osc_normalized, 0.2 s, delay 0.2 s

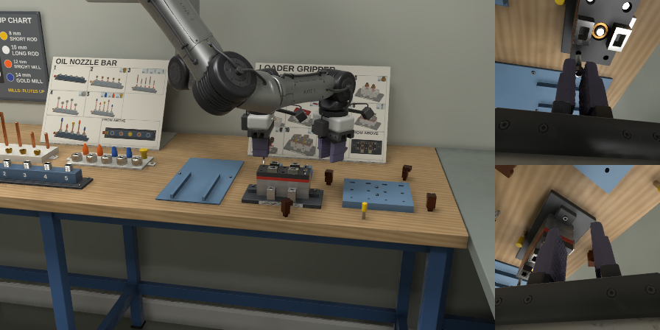R 474 -45 125, 0 -1 -100, 71 -71 1, 30. L 296 -27 117, 0 0 -100, -1 -100 0, 9. Base. Camera 500 -1310 573, -17 92 -36, 98 18 0

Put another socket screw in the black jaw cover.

[0.000, 0.000, 0.000, 0.000, 0.000, 0.000, 0.37, -0.004, 0.003, -0.028, 0.000, 0.000, 0.000, 1.00, 0.000, 0.000, 0.000]
